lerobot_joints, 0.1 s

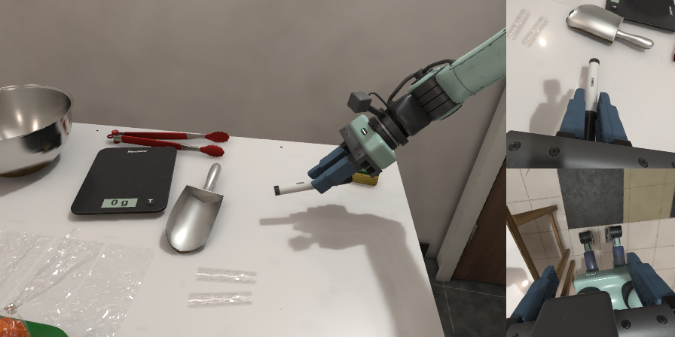R joints -49 27 6 51 -26 110 45, 294 43 296, 0 0 -100, 0 -100 0, 94. L joints 80 -12 50 125 -68 51 -57, 164 507 79, -17 71 -68, 97 24 1, 19. Torso joints 146. Camera -388 543 471, 82 12 -57, 15 -99 1
{"right_j1.pos": -49.0, "right_j2.pos": 27.3, "right_j3.pos": 6.1, "right_j4.pos": 50.6, "right_j5.pos": -25.5, "right_j6.pos": 110.0, "right_j7.pos": 45.4, "right_grip.pos": 100, "left_j1.pos": 79.6, "left_j2.pos": -12.4, "left_j3.pos": 49.8, "left_j4.pos": 124.8, "left_j5.pos": -68.4, "left_j6.pos": 50.9, "left_j7.pos": -57.1, "left_grip.pos": 20, "t1.pos": 145.8}

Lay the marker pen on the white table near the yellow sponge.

{"right_j1.pos": -49.0, "right_j2.pos": 27.3, "right_j3.pos": 6.1, "right_j4.pos": 50.6, "right_j5.pos": -25.5, "right_j6.pos": 110.1, "right_j7.pos": 45.4, "right_grip.pos": 100, "left_j1.pos": 78.6, "left_j2.pos": 2.4, "left_j3.pos": 64.1, "left_j4.pos": 129.9, "left_j5.pos": -83.4, "left_j6.pos": 72.5, "left_j7.pos": -35.2, "left_grip.pos": 2, "t1.pos": 145.8}
